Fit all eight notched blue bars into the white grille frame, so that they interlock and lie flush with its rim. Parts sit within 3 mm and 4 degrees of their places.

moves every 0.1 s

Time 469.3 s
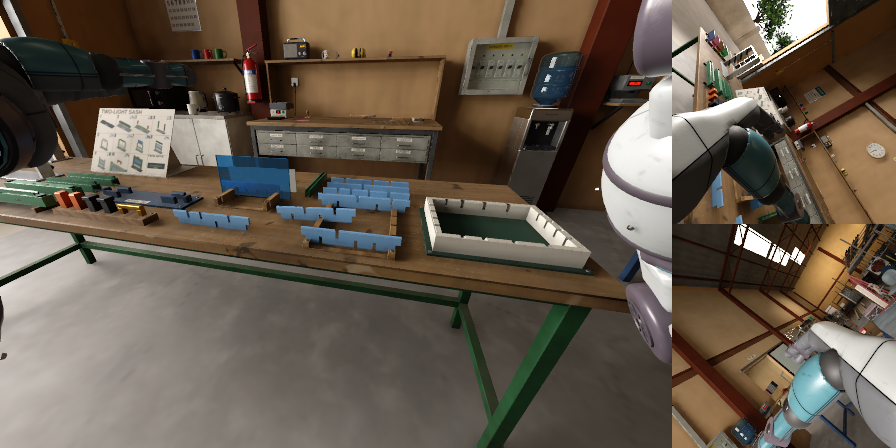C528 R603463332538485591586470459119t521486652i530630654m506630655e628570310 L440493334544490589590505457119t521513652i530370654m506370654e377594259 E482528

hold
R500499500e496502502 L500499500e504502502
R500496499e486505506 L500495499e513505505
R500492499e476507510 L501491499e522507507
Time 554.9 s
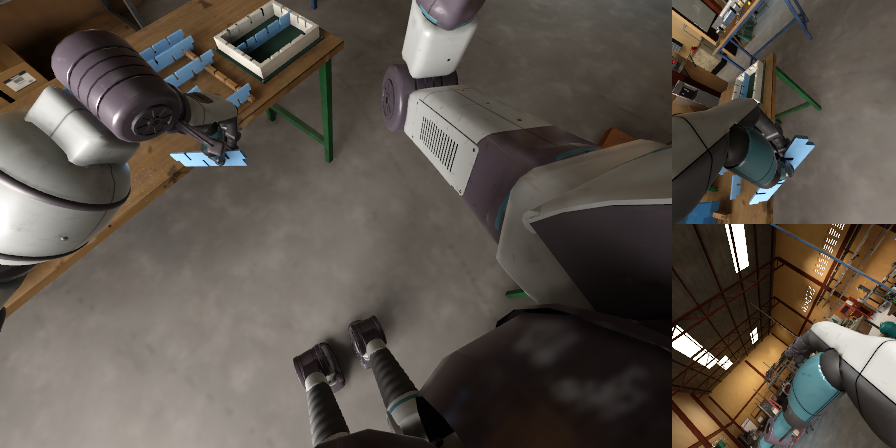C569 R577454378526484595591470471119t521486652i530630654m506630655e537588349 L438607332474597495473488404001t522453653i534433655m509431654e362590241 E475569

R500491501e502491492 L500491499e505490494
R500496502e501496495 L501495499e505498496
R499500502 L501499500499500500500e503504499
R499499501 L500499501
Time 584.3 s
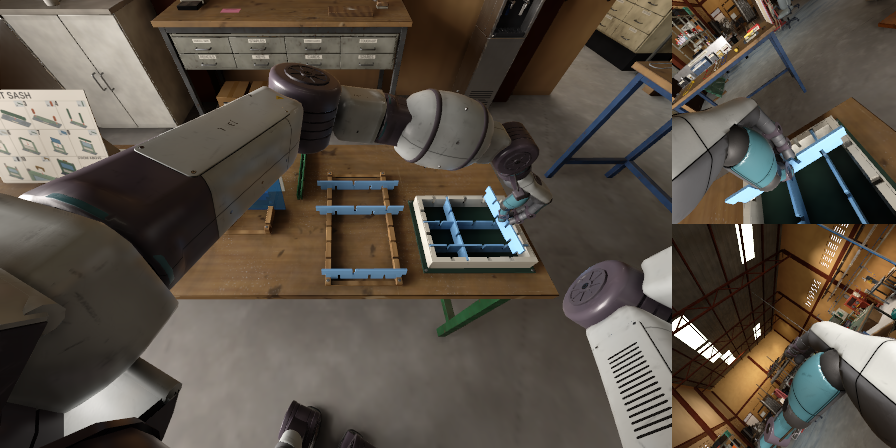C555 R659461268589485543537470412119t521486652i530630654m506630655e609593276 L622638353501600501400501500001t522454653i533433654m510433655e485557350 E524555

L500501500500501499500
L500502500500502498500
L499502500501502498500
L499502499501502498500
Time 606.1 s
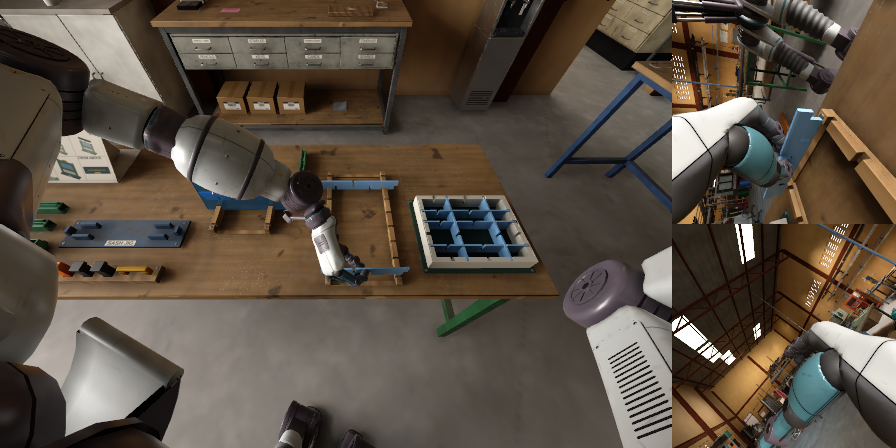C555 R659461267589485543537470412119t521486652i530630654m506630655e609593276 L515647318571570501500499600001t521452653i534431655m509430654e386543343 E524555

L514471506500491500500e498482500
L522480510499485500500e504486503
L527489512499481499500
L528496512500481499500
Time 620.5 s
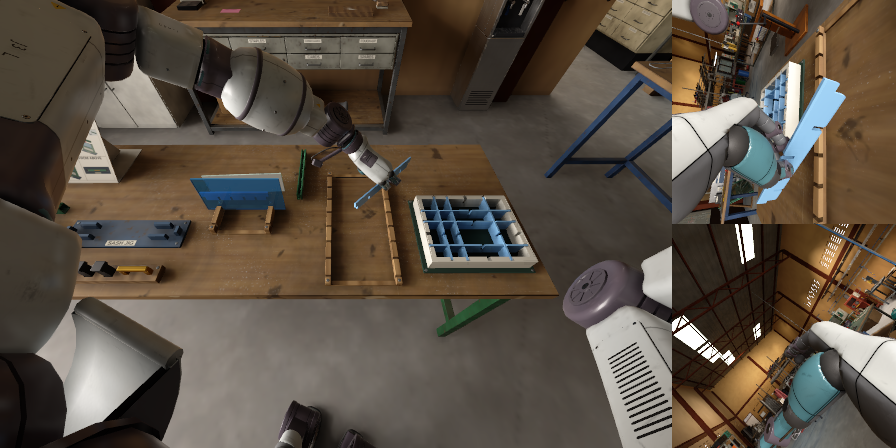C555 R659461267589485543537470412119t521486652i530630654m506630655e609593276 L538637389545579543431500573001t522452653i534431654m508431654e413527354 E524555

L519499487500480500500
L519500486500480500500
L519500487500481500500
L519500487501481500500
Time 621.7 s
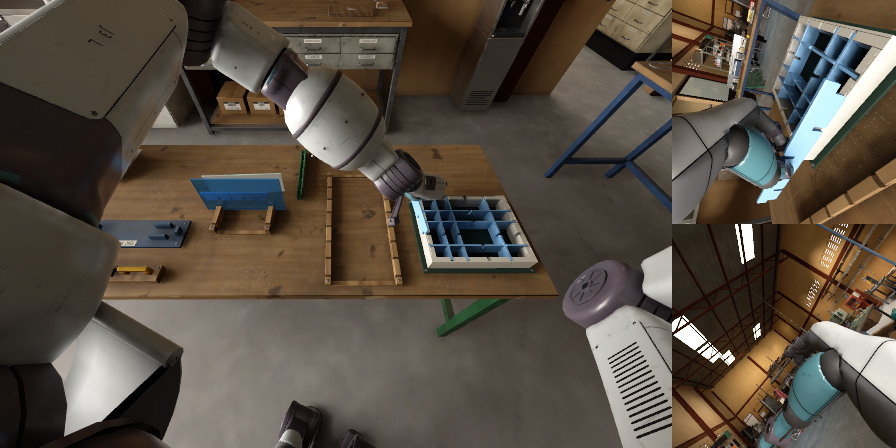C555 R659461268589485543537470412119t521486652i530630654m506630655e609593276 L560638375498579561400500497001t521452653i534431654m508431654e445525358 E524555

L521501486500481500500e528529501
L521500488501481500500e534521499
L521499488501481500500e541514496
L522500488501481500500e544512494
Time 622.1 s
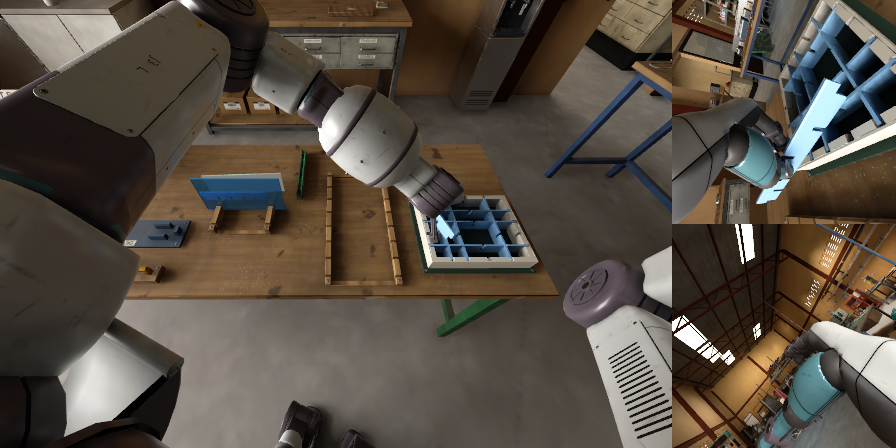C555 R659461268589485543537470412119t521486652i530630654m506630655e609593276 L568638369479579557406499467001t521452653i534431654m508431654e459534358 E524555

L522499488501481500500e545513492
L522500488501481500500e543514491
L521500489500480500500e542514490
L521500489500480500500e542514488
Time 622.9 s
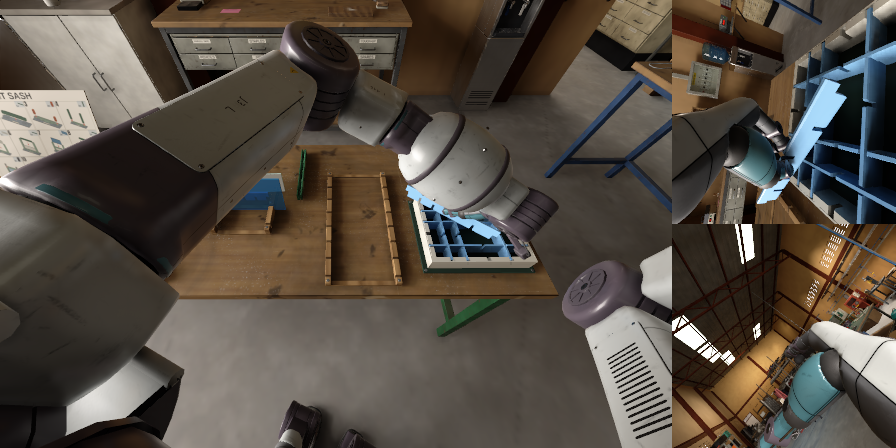C555 R659461268589485543537470412119t521486652i530630654m506630655e609594276 L583638360453580539435499424001t521452653i534431654m508431654e492546349 E524555

L521500490501481500500t500484495i497509497e537515481
L522499491500481500500e534519479
L521500490500481500500e531527478
L521500490501481500500e529531476
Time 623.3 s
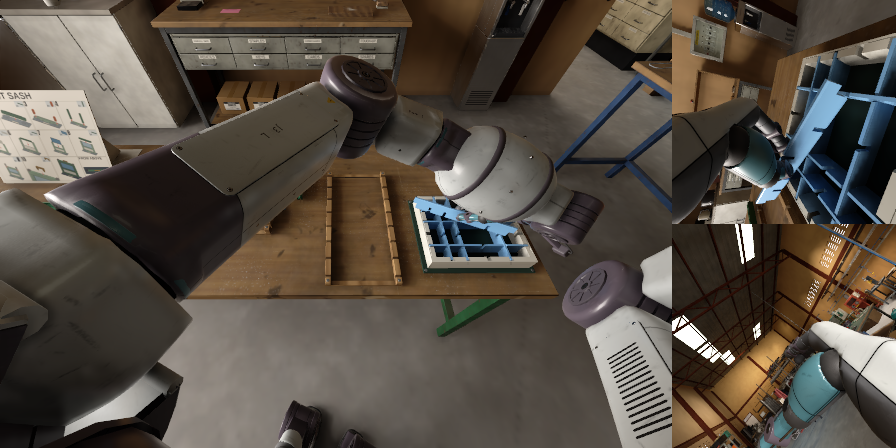C555 R659461268589485543537470412119t521486652i530630654m506630655e609593276 L592638355444580522462499407001t521452653i533431655m508431654e506554340 E524555

L520501490501481500500e529532474
L520500491501482500500e529529471
L519502492501482500500e528527469
L515506492501485500500e525522471
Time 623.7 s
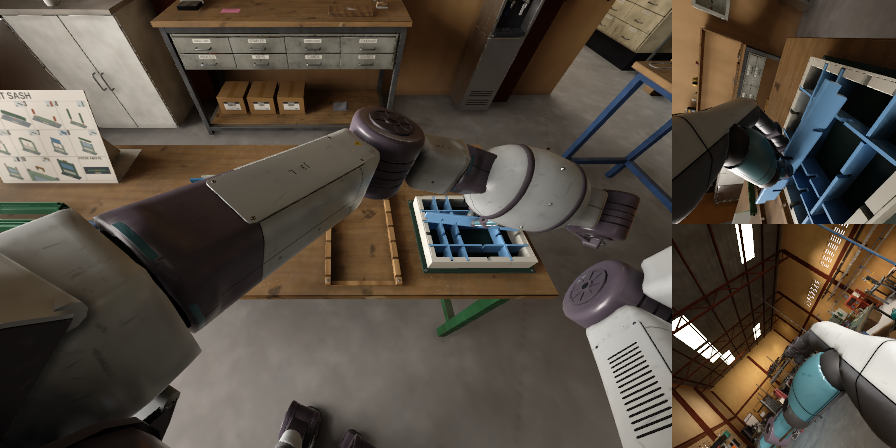C555 R659461268589485543537470412119t521486652i530630654m506630655e609593276 L600638350440580506489499401001t521452653i533431655m508431654e518566329 E524555

L511511494501489500500
L507509497501494500500
hold
hold
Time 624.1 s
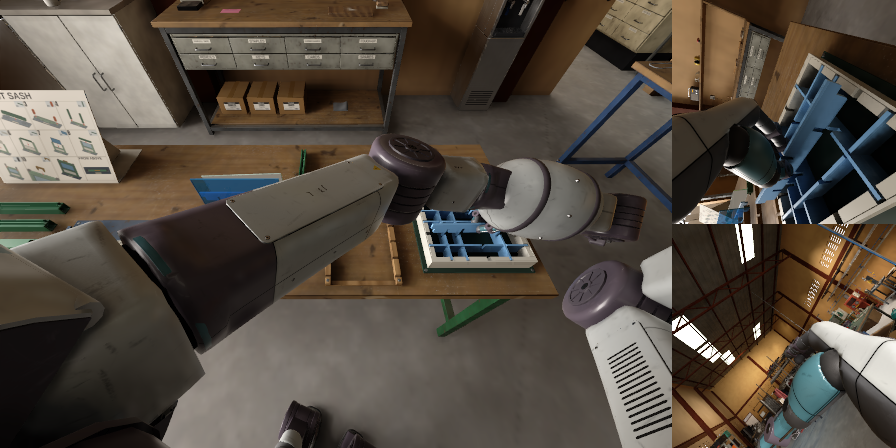C555 R659461268589485543537470412119t521486652i530630654m506630655e609593276 L603642348439579499500499400001t521452653i533431655m508431654e524571322 E524555

hold
hold
L500500500501501499500
L500501499502501499500
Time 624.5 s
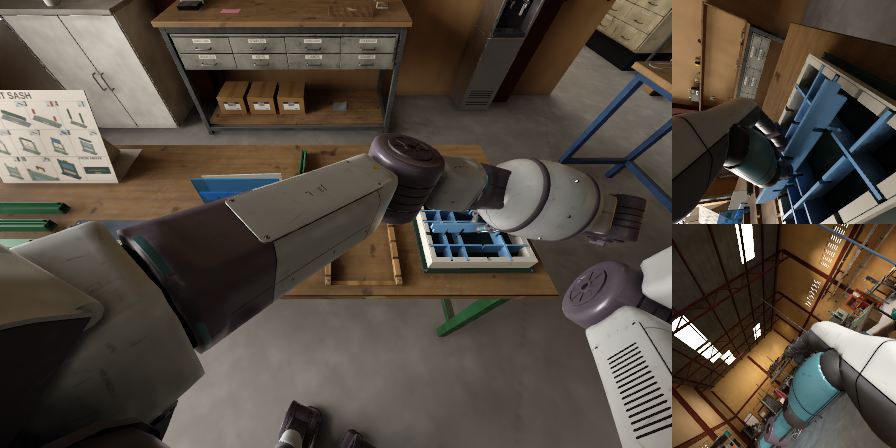C555 R659461268589485543537470412119t521486652i530630654m506630655e609593276 L603642349439580500499500400001t521452653i533431655m508431654e523571322 E524555

L500502499503501499500
L500502498503502499500
L500503499503502499500
L500504499
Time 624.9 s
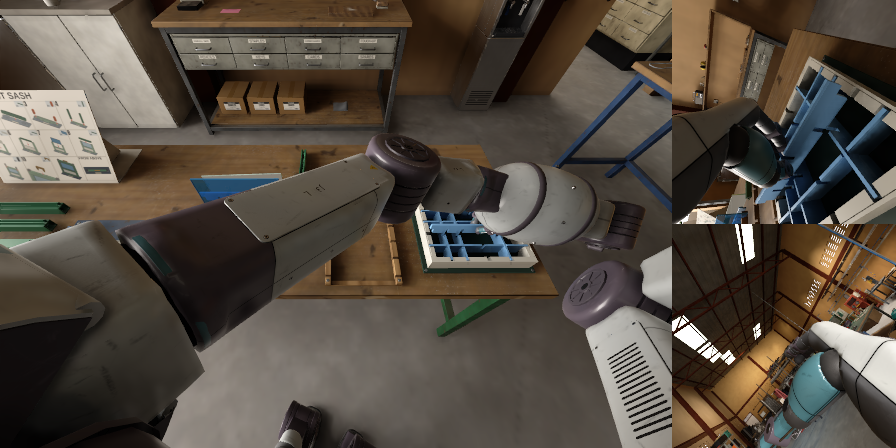C555 R659461268589485543537470412119t521486652i530630654m506630655e609593276 L603643348441580505497504400001t521452653i533431655m508431654e522571323 E524555

L500505500
L500505500
L500506501
L500506500
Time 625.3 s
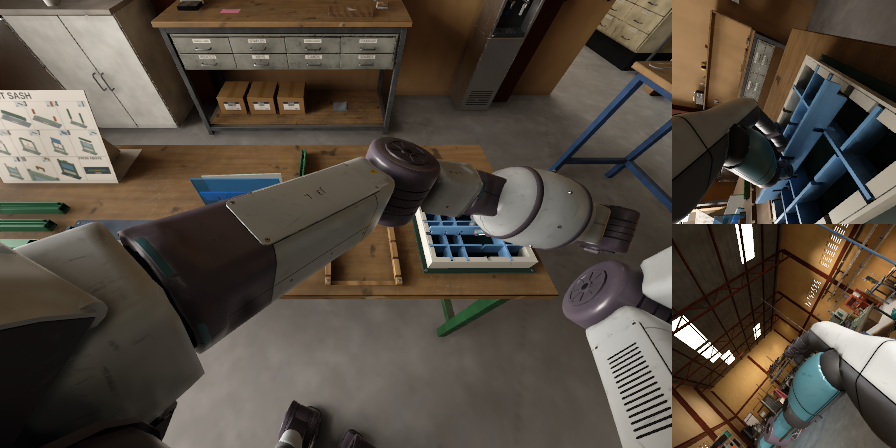C555 R659461268589485543537470412119t521486652i530630654m506630655e609593276 L603646348441580505497504400001t521452653i533431655m508431654e522573322 E524555

L500505500
L500505499
L500505500
L500506500
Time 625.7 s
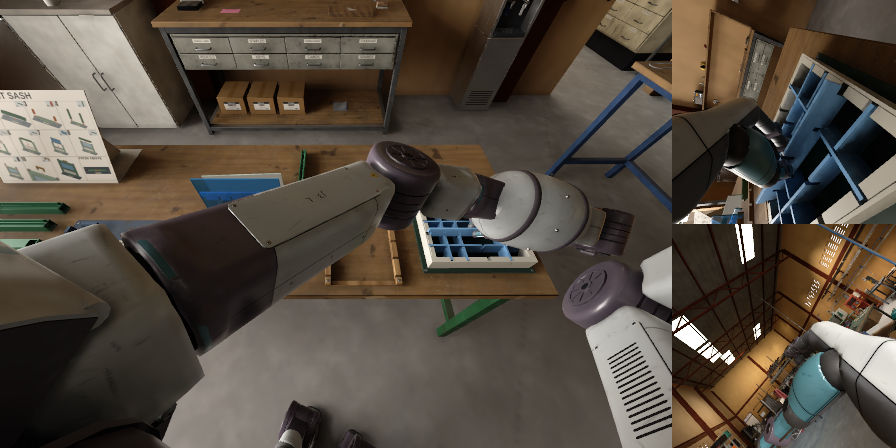C555 R659461268589485543537470412119t521486652i530630654m506630655e609593276 L603648348441580505497504400001t521452653i533431655m508431654e523574321 E524555

L500506500
L500506500
L500505500
L500505500
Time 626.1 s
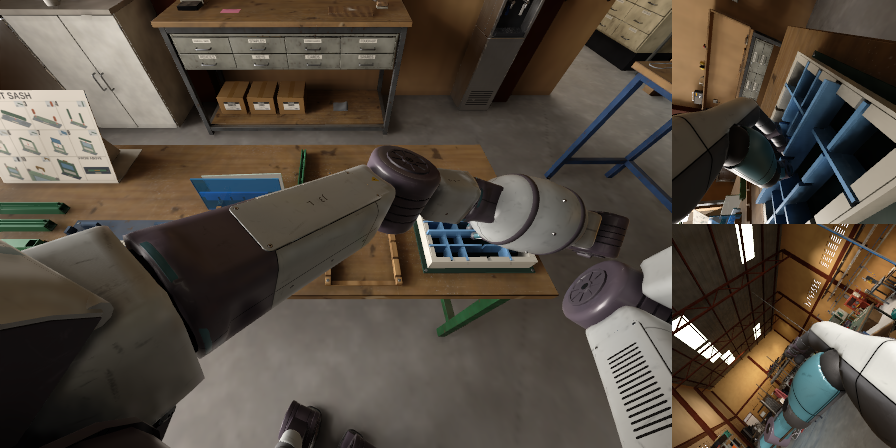C555 R659461268589485543537470412119t521486652i530630654m506630655e609593276 L603650348441580505497504400001t521452653i533431655m508431654e523575320 E524555

L500506500
L500506500
L500505500
L500505500
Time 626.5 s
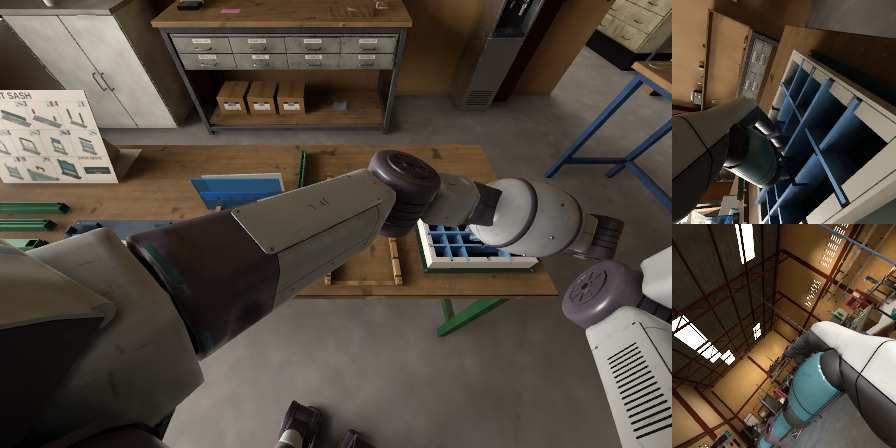C555 R659461268589485543537470412119t521486652i530630654m506630655e609593276 L603653348441580505497504400001t521452653i533431655m508431654e523577319 E524555

L500506500
hold
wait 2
Lt500488496i499507497m500506498
L500499500t500495499i500503499m500502499
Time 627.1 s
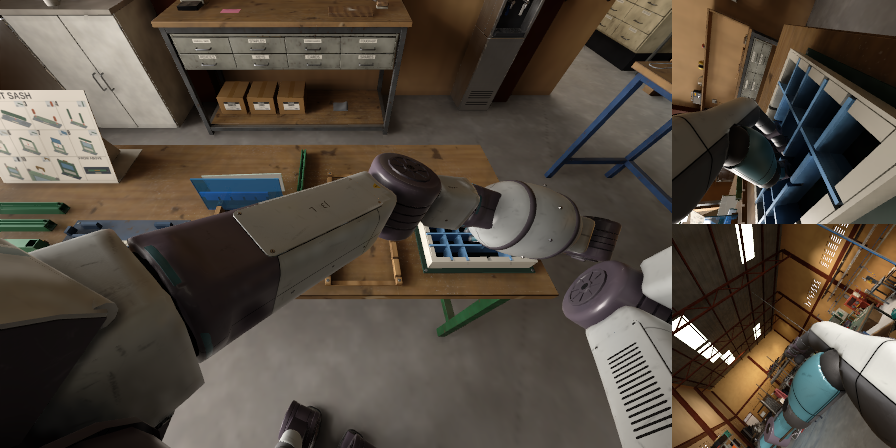C555 R659461268589485543537470412119t521486652i530630654m506630655e609593276 L603654348441580505497504400002t521453653i533431654m509430655e524577318 E524555

Lt500501500i500499500m500500499
L500497500m500499500
L500490500i500499500
L500482500t500500499i500499500m500499500
L500474500t500502500i500497500m500497500
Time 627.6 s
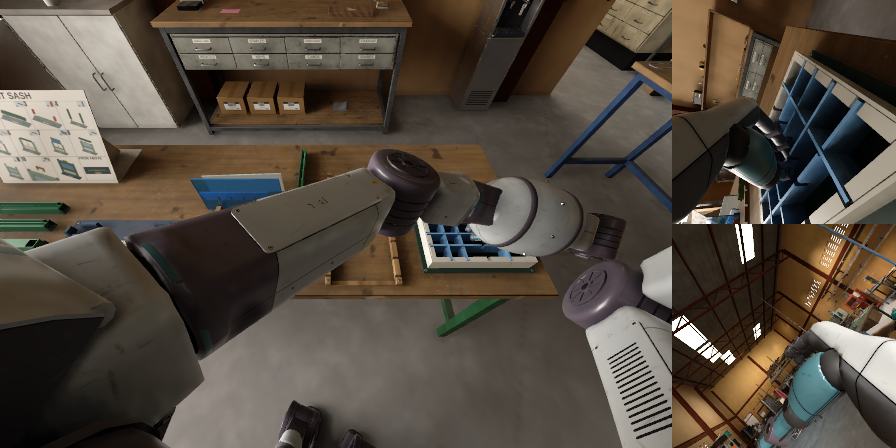C555 R659461268589485543537470412119t521486652i530630654m506630655e609593276 L603651348441580505497504400004t521454653i533429655m509429655e523576320 E524555

L500470500t500507500i500494500m500494500
L500471500t500509500i500492500m500491500
L500478500m500494500
L500487500
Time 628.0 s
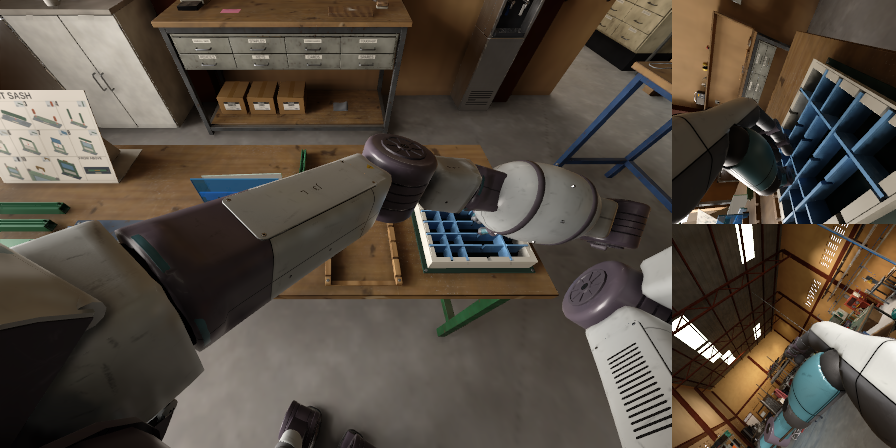C555 R659461268589485543537470412119t521486652i530630654m506630655e609594276 L603640348441581505497504400020t521462653i533422655m509421654e521571324 E524555

hold
hold
Lt501500500i501500500
hold
Lt500506501i500493502m500504497
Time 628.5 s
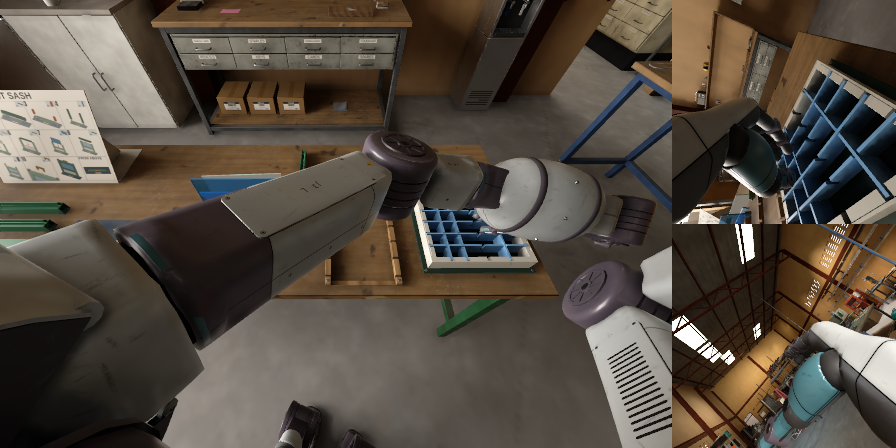C555 R659461268589485543537470412119t521486652i530630654m506630655e609593276 L603638348441580505497504400022t521463653i534421655m509421654e522571324 E524555

Lt499521503i497476503m499518483
Lt500538501i494464501m499525461
Lt501540498i491464497m499516452
Lt501529497i491474496m501504461
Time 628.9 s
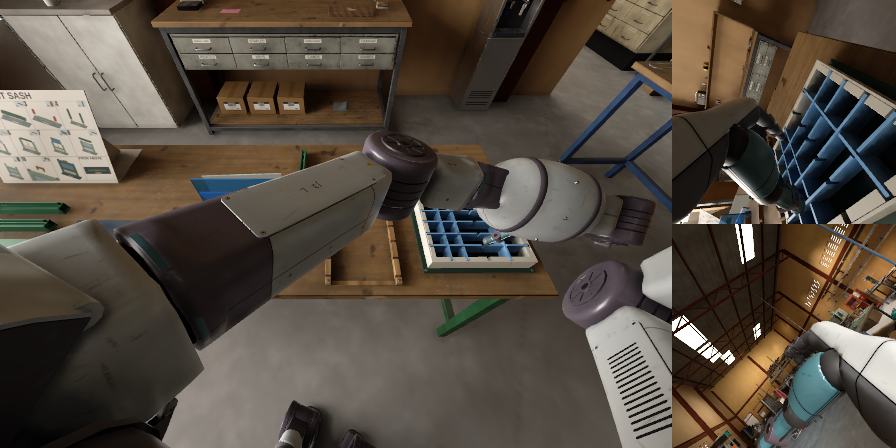C555 R659461268589485543537470412119t521486652i530630654m506630655e609593276 L603638348441580505497504400069t521502654i526381656m507445608e522571324 E524555

Lt500517497i493485496m501500479
Li497493498m501501490
hold
Lm500501498
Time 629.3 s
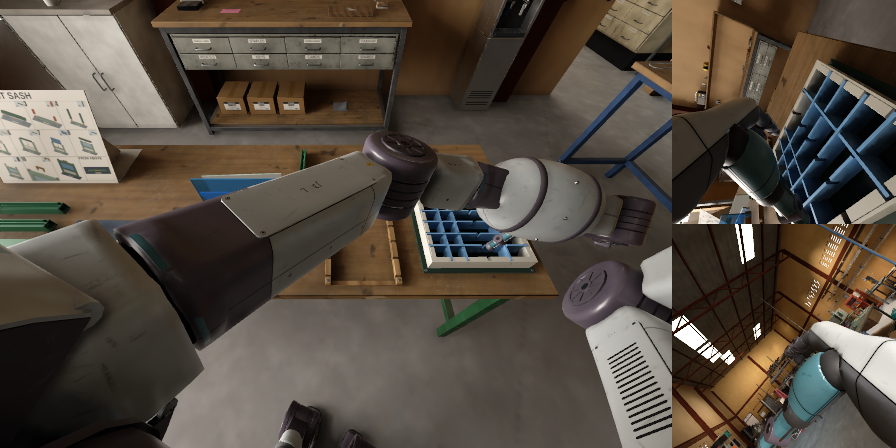C555 R659461268589485543537470412119t521486652i530630654m506630655e609593276 L603638348441580505497504400086t521514652i522370653m508445593e522571324 E524555

L500498500t500499501i500502501e501495501
L499489501t500495502i499505502e501484506
L498477501t500492502i499508502e500471511
L495462502498500499500t500489501i500510501e495458518
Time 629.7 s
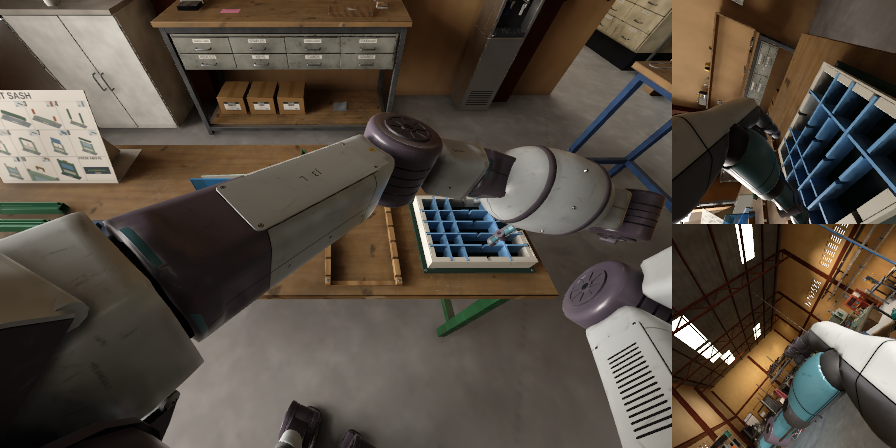C555 R659461268589485543537470412119t521486652i530630654m506630655e609593276 L602632348441580505497504400076t521508653i521377655m508446593e521565326 E524555

L490452503496500499500t500489500i500510500e490450522
L481448505493500498500i500510500e478449528
L471452507489500498500i500509500e466457532
L460459511485499497500t500498498i500510500e451468536
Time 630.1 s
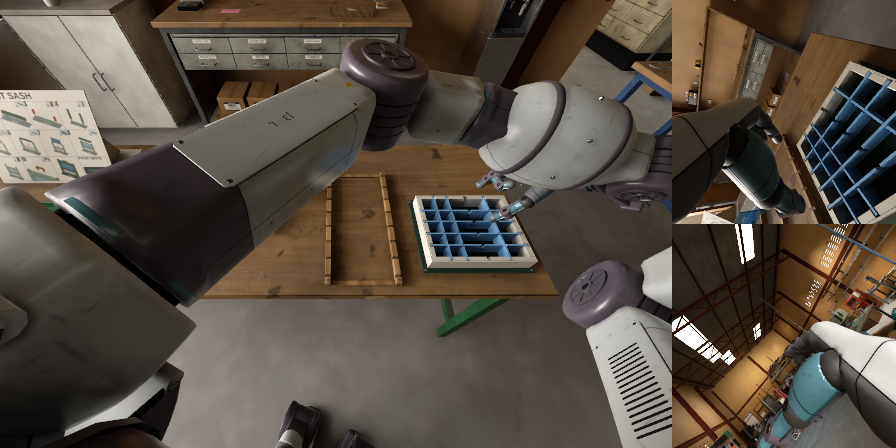C555 R659461267589484543537470412119t521486652i530630654m506630655e609593276 L593612350443582498495494400060t521498653i521390655m508446593e513545337 E524555

L452469513483499496500t500495500i500511500e444467536
L446480515481499496500t500491500i500511500e438461533
L444488515480499495500t500489500i500511500e434462529
L442495514479499494500t500489500i501511500e431475525
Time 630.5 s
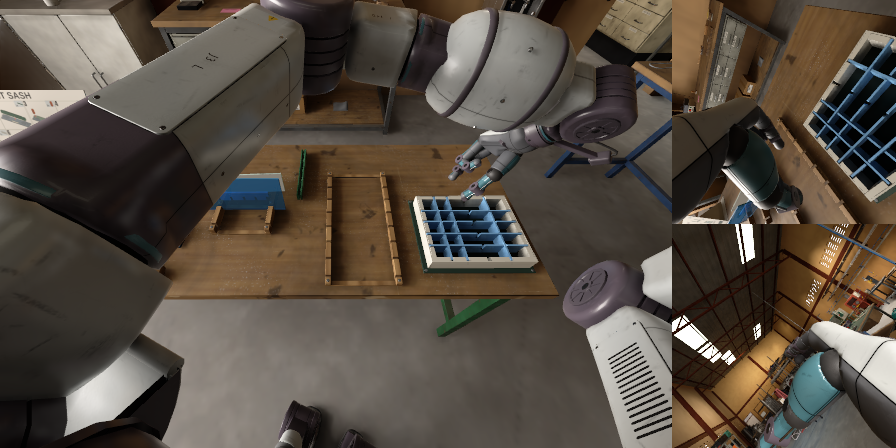C555 R659461268589484543537470412119t521486652i530630654m506630655e609593276 L572605355449583477494470405043t521488653i521404655m508446593e489531350 E524555

L442499514479499493500t500489500i501511500e428483521
L442500515480498492500t500490500i501511500e426493517
L442501514480498492500t500490500i501511500e424504513
L441501514480498491500t500490500i501511500e423514509
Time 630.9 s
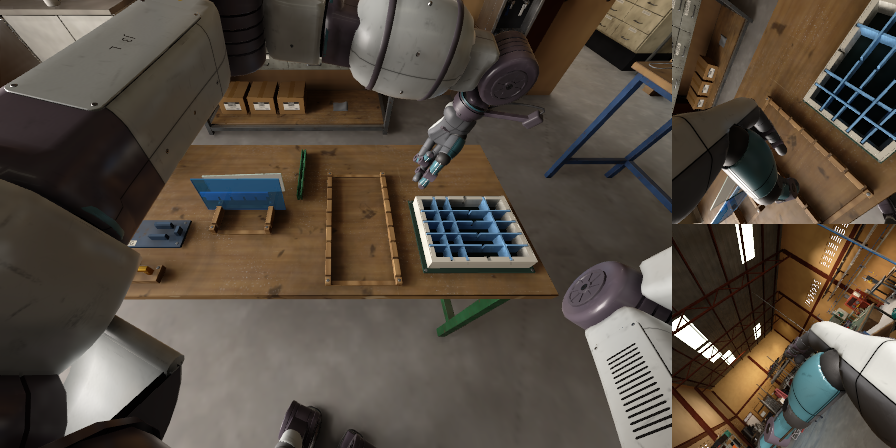C555 R659461268589485543537470412119t521486652i530630654m506630655e609594276 L549605359458578454491446416024t521476653i523418655m508446593e459528358 E524555

L441500514481497490500t500490500i501505500e423516504
L441502514482496490500t500489500i500505500e425518499
L441501514483496489500t500489500i500502500e428517494
L441502514484495488500t500499499i500504499e428518489
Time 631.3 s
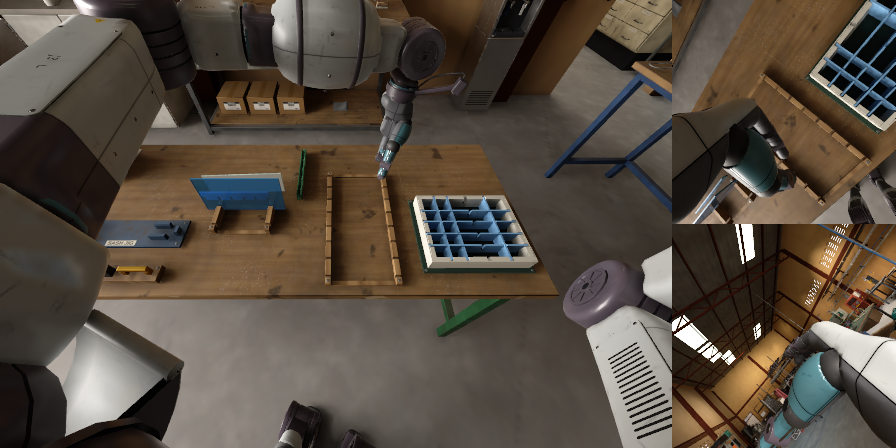C555 R659461267589485543537470412119t521486652i530630654m506630655e609593276 L528605363470571437486431429009t521464653i523423655m508446593e428534357 E524555

L441502513484494488500t500495498i501509498m500500497
L441502512485493487500t500498500i500500501m501500500
L441502513487492486500t500498500i500500499m500500501
L440502512488492486500t501493499i501505498m500500498
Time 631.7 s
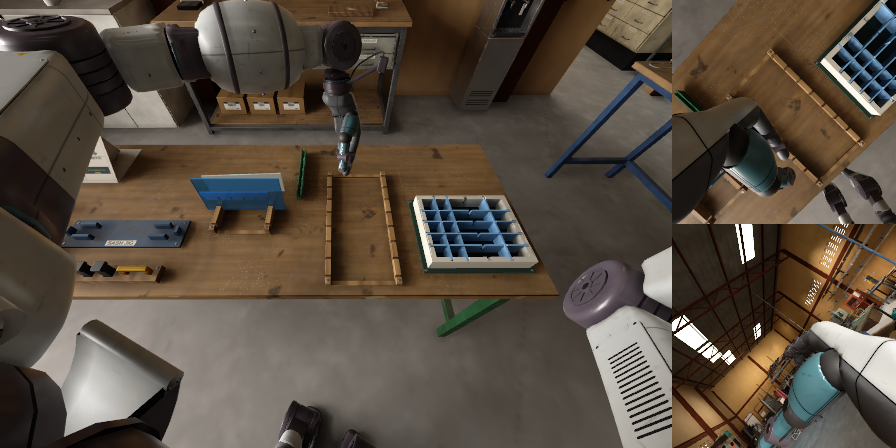C555 R659461267589485543537470412119t521486652i530630654m506630655e609593276 L505605368489561421478421442005t521461653i524426655m509446592e399541349 E524555

L441502512489491486500t500500501i500498500m500500501
L441501511491489486500t500500501i500498501m500500501
L440501511493487486500t500495499i500503500m500500499
L440501511496486486500t499500500i500497501m500500501e445501459
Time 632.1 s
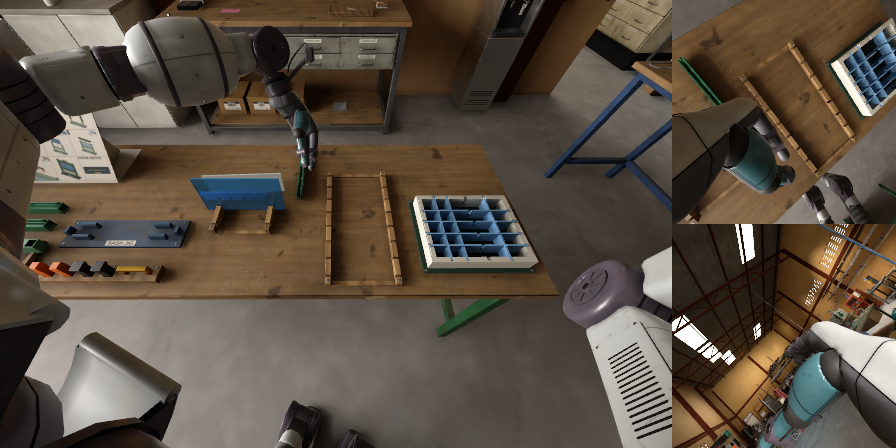C555 R659461268589485543537470412119t521486652i530630654m506630655e609593276 L478605373516549414469420448000t522457653i524429654m509446592e375546336 E524555

L440501511499485486500t499501500i499496501m500500501e448496457
L440500510502485488500t500503501i499495501e450493454
L439501508503484489500e453492452
L440500508506484491500e457489451
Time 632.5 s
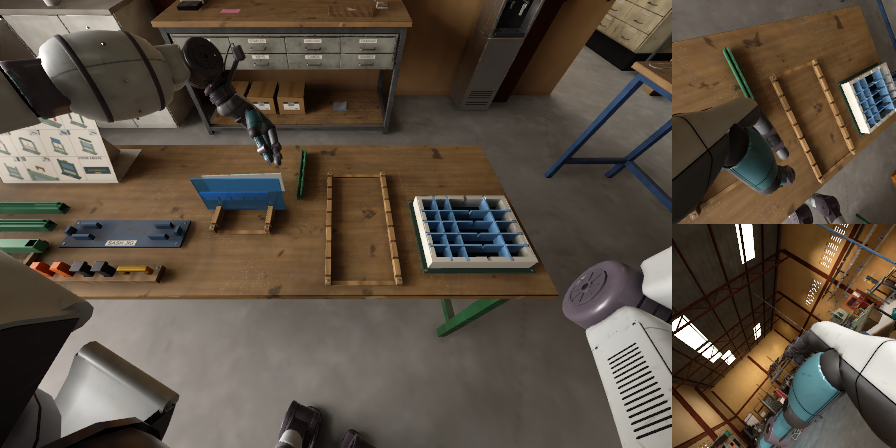C555 R659461268589485543537470412119t521486652i530630654m506630655e609593276 L458605377539547421467426441004t521460653i524424655m509446593e355544317 E524555

L441499508509484493500
L442498507512485495500
L442498507514486497500
L442498507515487500500
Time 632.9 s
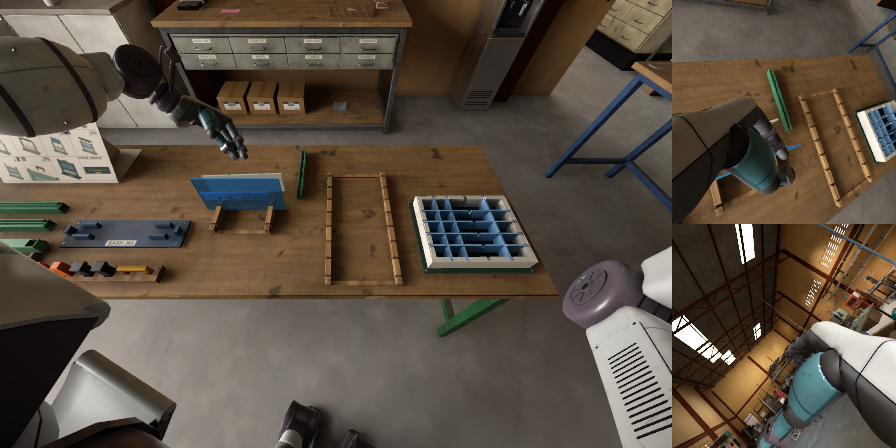C555 R659461268589485543537470412119t521486652i530630654m506630655e609593276 L431605382559556442478442422004t521460653i524424655m509446593e340537297 E524555

L443498507516489502500
L444497507517490503500
L445498507518492505500e484487458
L445501506518494507500e487491462
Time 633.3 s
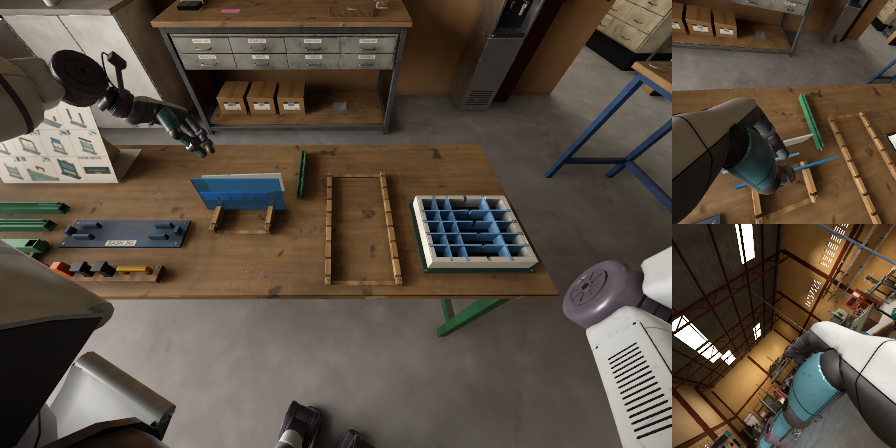C555 R659461268589485543537470412119t521486652i530630654m506630655e609593276 L408605386562571466492462408004t521460653i524424655m509446593e332530278 E524555

L446504507518495507500
L447511506517496508500
L449520506517497508500
L455529506515499508500
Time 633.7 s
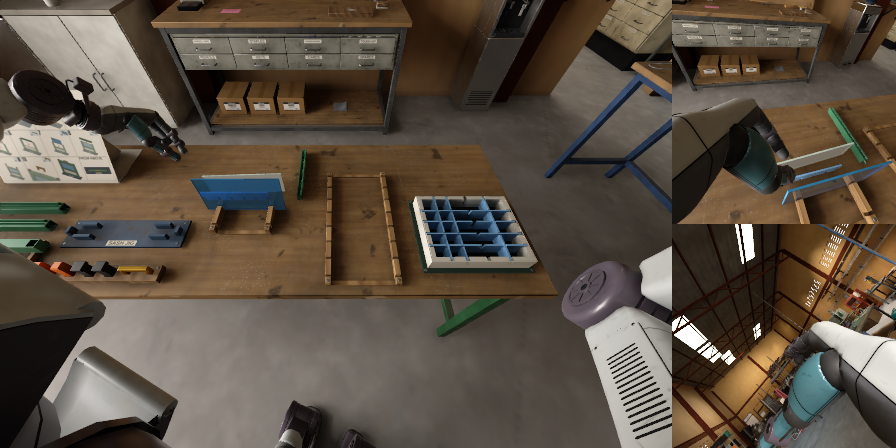C555 R659461268589485543537470412119t521486652i530630654m506630655e609594276 L389610390556582485499483402004t521460653i524424655m509446593e328528267 E524555

L461537505513500507500
L470546504510500506500
L476551503508499505500
L485553502506500503500
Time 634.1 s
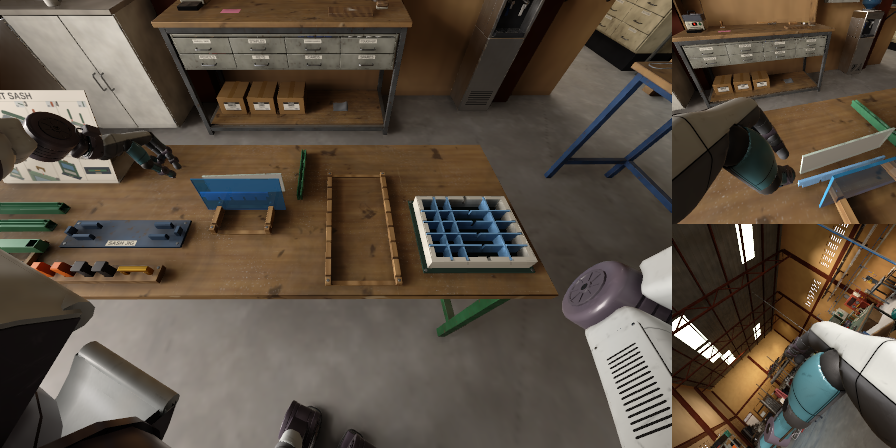C555 R659461268589485543537470412119t521486652i530630654m506630655e609594276 L374630392548588499500499400004t521460653i524424655m509446593e328531266 E524555

L490551501504500502500e503520514
L496543501e503520513
L498533500e502515509
L500518500
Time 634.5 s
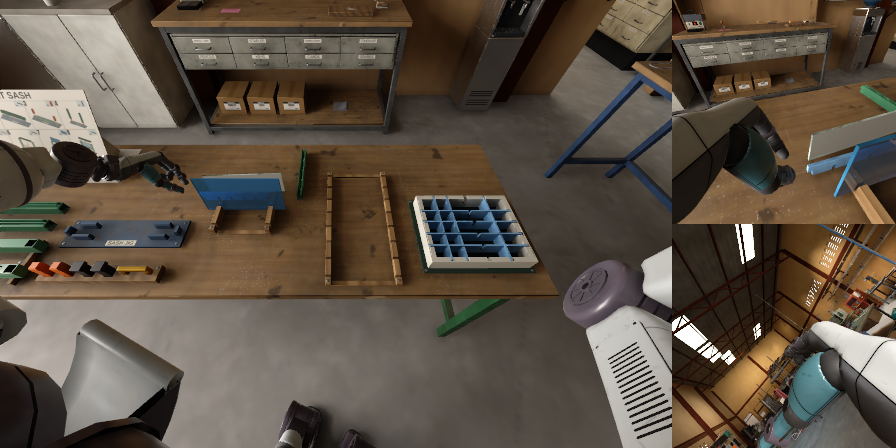C555 R659461268589485543537470412119t521486652i530630654m506630655e609593276 L372646392547588501500501400004t521460653i524424655m509446593e329538271 E524555

hold
hold
hold
L505505500500499500500
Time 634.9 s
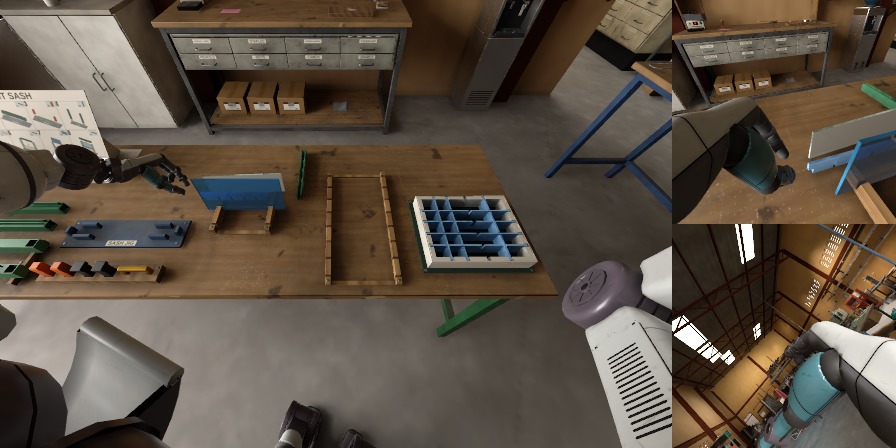C555 R659461268589485543537470412119t521486652i530630654m506630655e609594276 L372647392547588501500501400004t521460653i524424655m509446593e329539272 E524555

L509510500499498500500
L513513499498497500500
L514513500498497500500
L515511500499497500500
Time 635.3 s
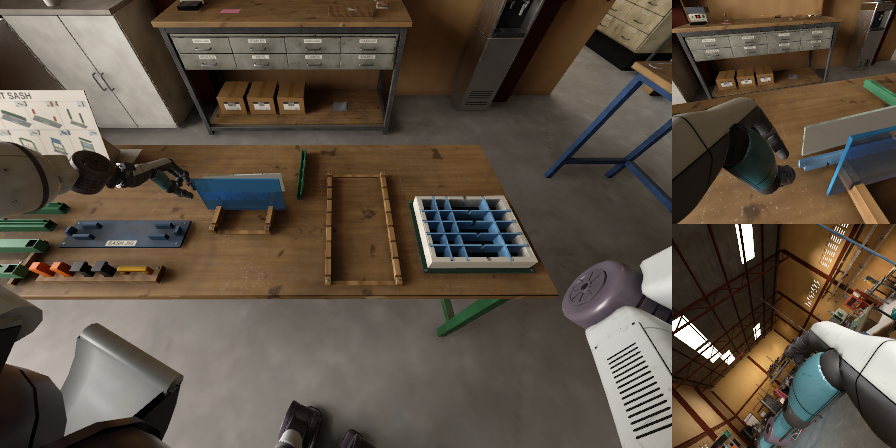C555 R659461268589485543537470412119t521486652i530630654m506630655e609594276 L377651392547588501503499400004t521460653i524424655m509446593e331538275 E524555

L516509499499497500500
L517507499
L516504500
L510501500
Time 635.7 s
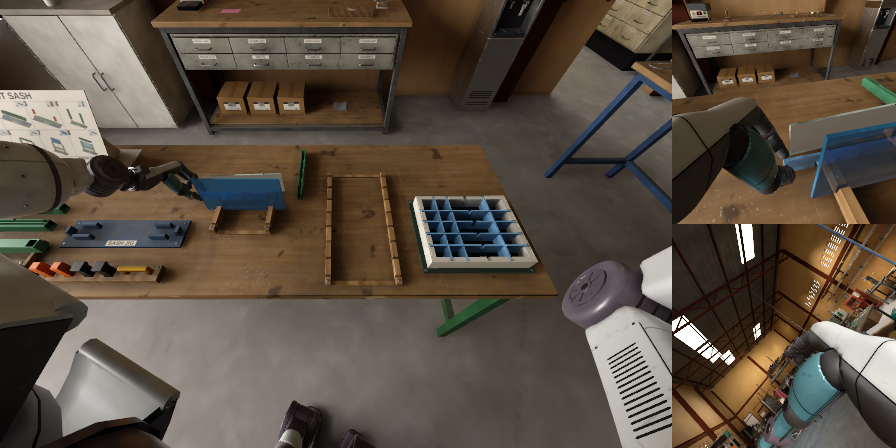C555 R659461268589485543537470412119t521486652i530630654m506630655e609594276 L384654392547588501506498400004t521460653i524424655m509446593e332537279 E524555

hold
L500500500
hold
Lt500497500i500502500
Lt500494500i501505500
L500500501i501505500
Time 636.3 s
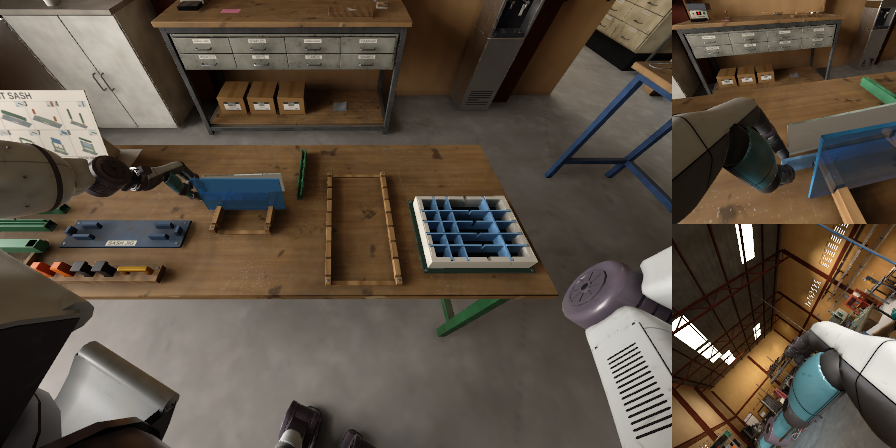C555 R659461268589485543537470412119t521486652i530630654m506630655e609594276 L384654392547588501506498400001t522457653i524426655m509446593e332537280 E524555

Lt500495500i501505500
Lt500495500i501505500
Lt499500500i500504500
Lt500497498i500504498m500500499
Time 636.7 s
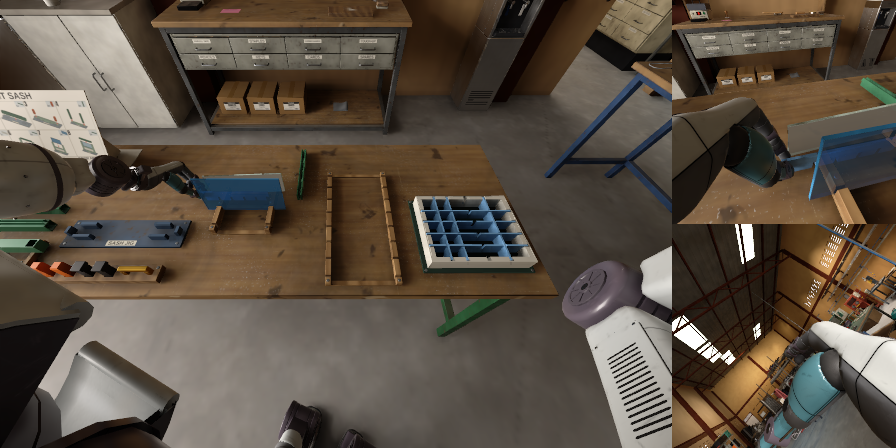C555 R659461268589485543537470412119t521486652i530630654m506630655e609594276 L384654392547588501506498400000t522453654i525430656m509446593e332537280 E524555

Lt501492497i501507497m500500496
Lt501488496i501509496
Lm500500496
L499500500i502509497m500500496
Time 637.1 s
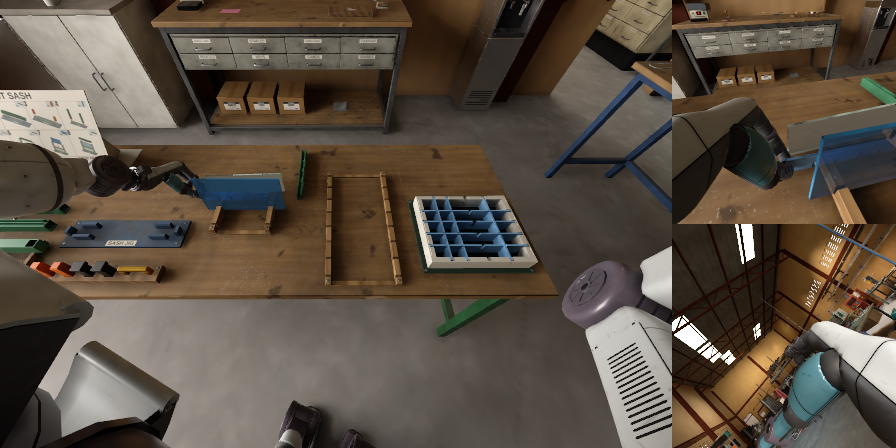C555 R659461268589485543537470412119t521486652i530630654m506630655e609594276 L384654392547588501506498400000t521453653i525431655m509446589e332537280 E524555

L492500500m500500496
L483500500m500500496
L476499500
L473499500m500500496
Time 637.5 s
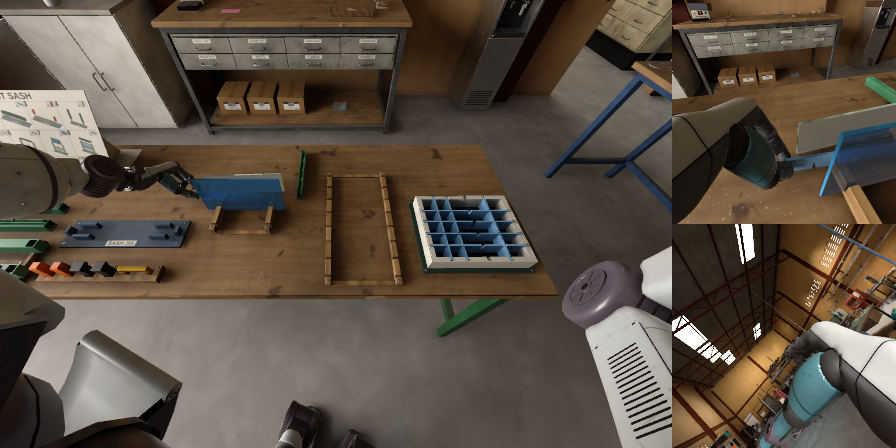C555 R659461268589485543537470412119t521486652i530630654m506630655e609594276 L379654392547588501506498400000t521452653i525431655m509446584e331538278 E524555

L472500500
L472500500m500500496
L472500500
L472500500m500499498
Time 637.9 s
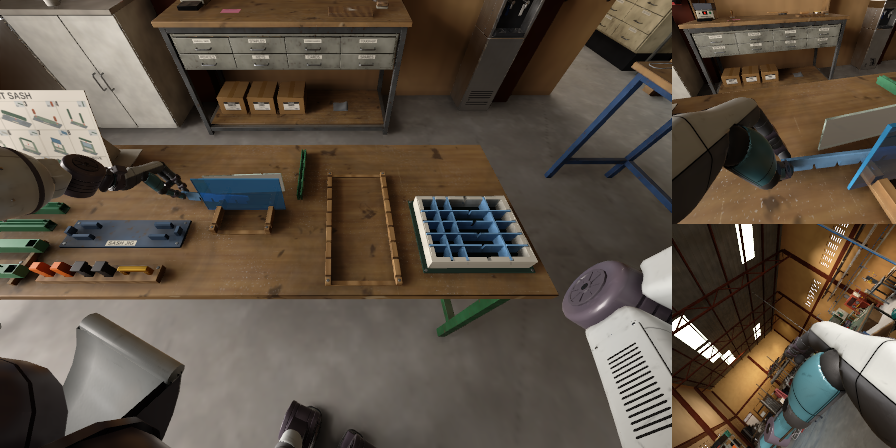C555 R659461268589485543537470412119t521486652i530630654m506630655e609594276 L367654392547588501506498400000t521452653i525431655m509445580e330540274 E524555

L472500500
L472499500
L471500500
L472500500
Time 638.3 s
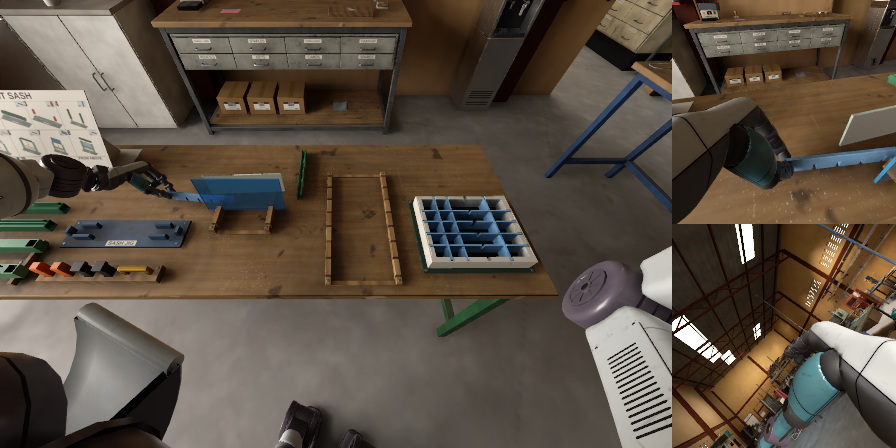C555 R659461268589485543537470412119t521486652i530630654m506630655e609594276 L357654392547588501506498400000t521452653i525431655m509445579e330542273 E524555

L475499500
L479500500
L487500500
hold
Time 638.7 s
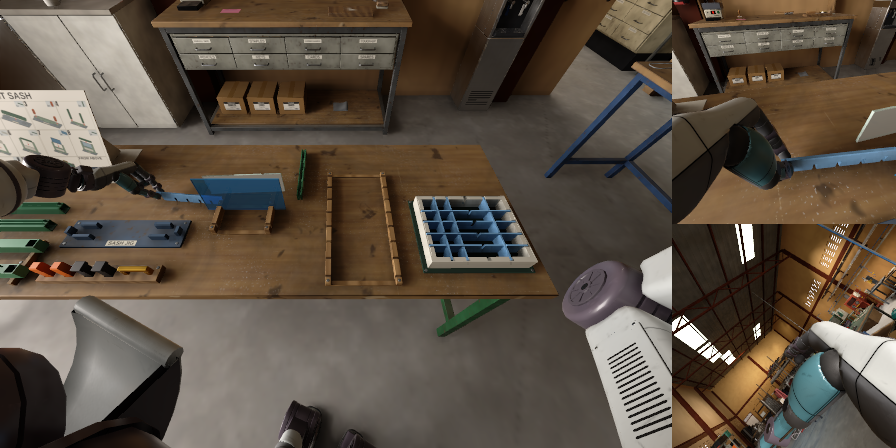C555 R659461268589485543537470412119t521486652i530630654m506630655e609594276 L347654392547588501506498400000t521452653i525431655m509445579e330544272 E524555

L500499500500500501500t503491497
L500500500
hold
Lt501493498i500507498
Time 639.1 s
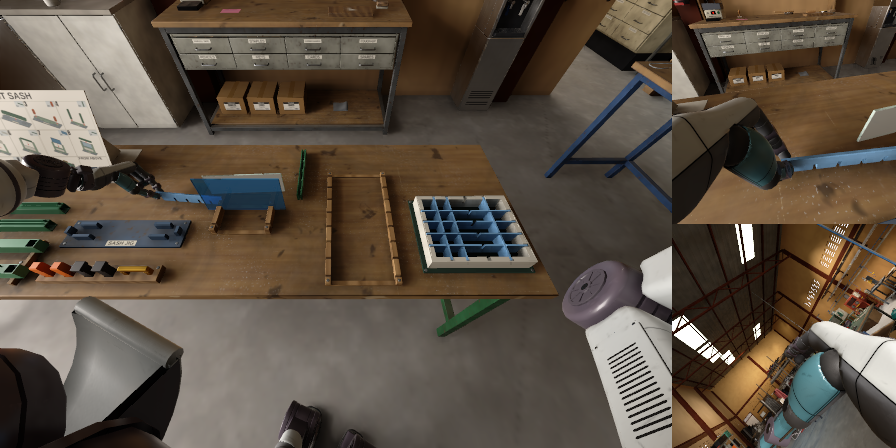C555 R659461268589485543537470412119t521486652i530630654m506630655e609594276 L346654392546589501506498400000t522452653i525431655m509445579e330544272 E524555

Lt500498499i500502499
Lt500501500i501500500
L500499500i500499500
Lt500501500i500499500
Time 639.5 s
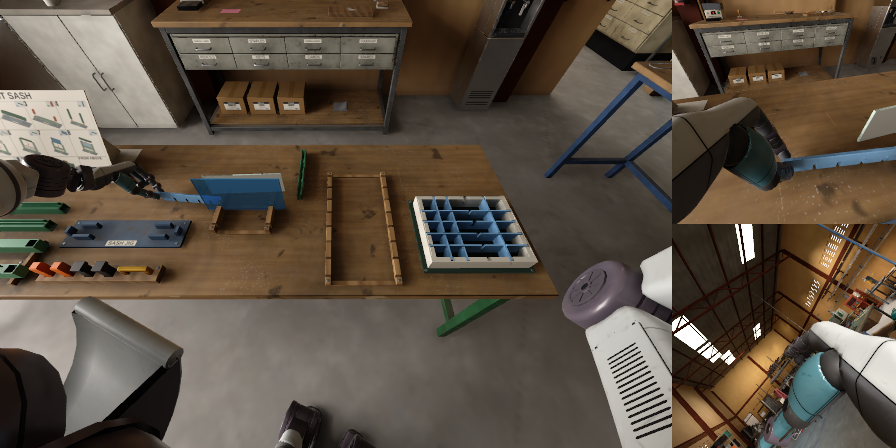C555 R659461268589485543537470412119t521486652i530630654m506630655e609594276 L346654392546589501506498400000t521454653i525430655m509445579e330544272 E524555

Li500499500
L500499500t501503500i500497500
L500494500t500507500i499493500m500501503
L500487500t500510501i498491500m500501508
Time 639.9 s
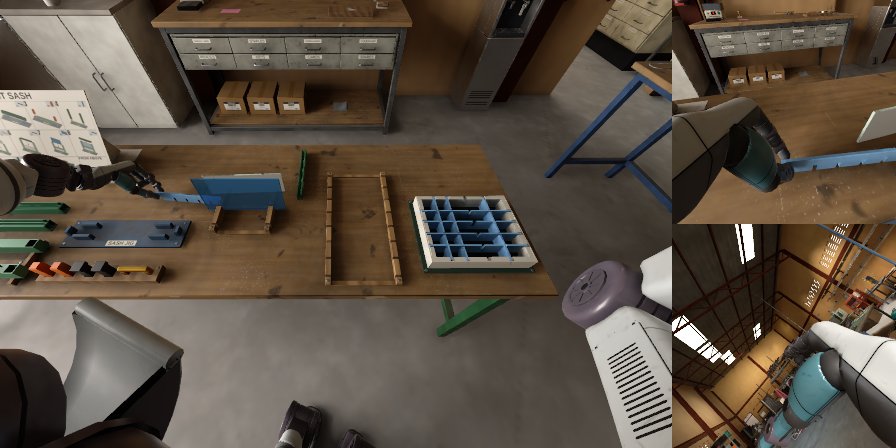C555 R659461268589485543537470412119t521486652i530630654m506630655e609594276 L347653392546589501506498400001t522457653i525426655m509445580e330543272 E524555

L500480500m500501509
L500477500t500505500i499496500m500500505
L500478500m500500503
L500482500m500500503
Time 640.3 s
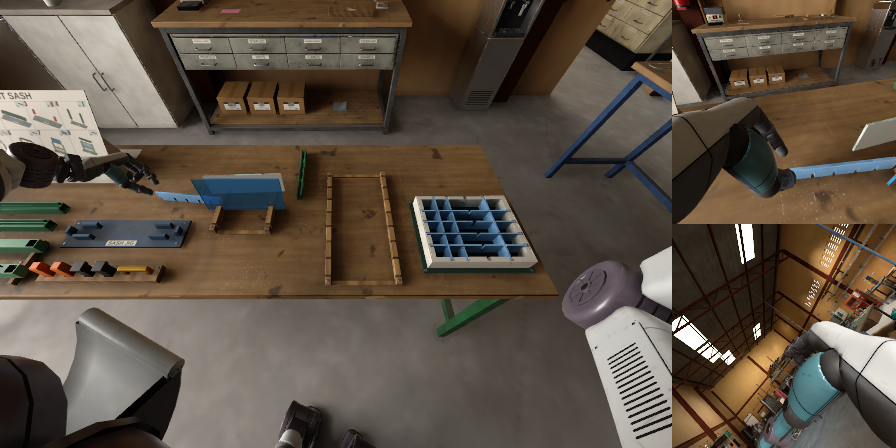C555 R659461268589485543537470412119t521486652i530630654m506630655e609594276 L346645392546589501506498400012t521465653i523419655m509446588e329540268 E524555

L501490500
L500497500m500500503
Lm500500503
hold
